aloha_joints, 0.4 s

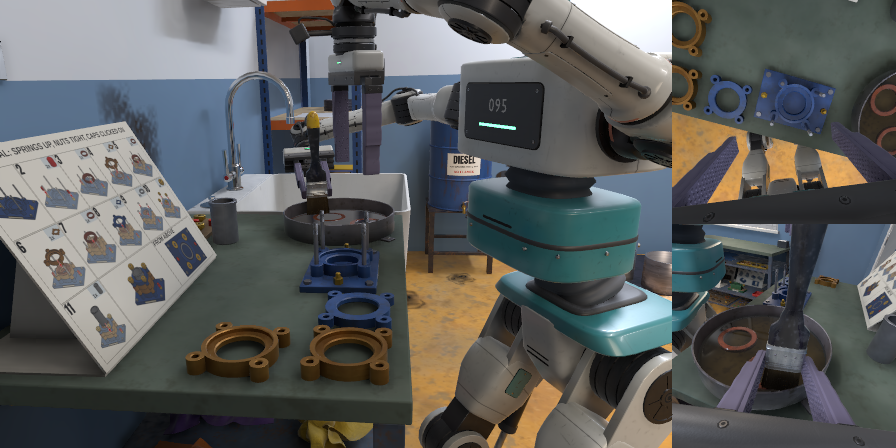R joints 108 95 -123 71 -26 98 -108, 329 -455 72, 11 90 -42, 99 -14 -3, 50. L joints 117 2 -85 84 -63 98 -95, 369 -61 203, 0 0 -100, 0 -100 0, 128. Torso joints 305. Base. Camera 648 726 331, -28 -92 -27, -95 30 -2
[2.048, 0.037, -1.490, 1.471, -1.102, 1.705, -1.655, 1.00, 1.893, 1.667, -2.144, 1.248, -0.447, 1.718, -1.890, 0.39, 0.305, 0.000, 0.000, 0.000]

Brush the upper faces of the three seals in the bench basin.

[2.045, 0.035, -1.492, 1.464, -1.103, 1.706, -1.660, 1.00, 1.887, 1.844, -2.059, 1.406, -0.542, 1.716, -1.882, 0.31, 0.305, 0.000, 0.000, 0.000]
